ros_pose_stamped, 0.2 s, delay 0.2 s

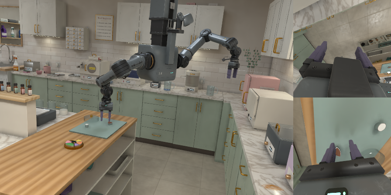R -53 -461 946, 0 0 -100, -62 -79 0, 43. L 400 473 1279, 0 0 -100, 0 -100 0, 94. Base. Camera 1268 -1430 1506, -67 70 -23, 71 70 8
right_pose: {position: {x: -0.0527, y: -0.4612, z: 0.9457}, orientation: {x: 0.945, y: -0.328, z: 0.000, w: 0.001}}
right_gripper: {position: 0.0434}
left_pose: {position: {x: 0.4003, y: 0.4725, z: 1.2792}, orientation: {x: 1.000, y: 0.000, z: 0.000, w: 0.000}}
left_gripper: {position: 0.0940}
base: {forward: 0.0000, left: 0.0000, turn_left: 0.000}

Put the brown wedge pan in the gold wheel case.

right_pose: {position: {x: -0.0698, y: -0.4067, z: 0.9413}, orientation: {x: 0.949, y: -0.316, z: -0.001, w: 0.000}}
left_pose: {position: {x: 0.4004, y: 0.4726, z: 1.2795}, orientation: {x: 1.000, y: 0.000, z: 0.000, w: 0.000}}
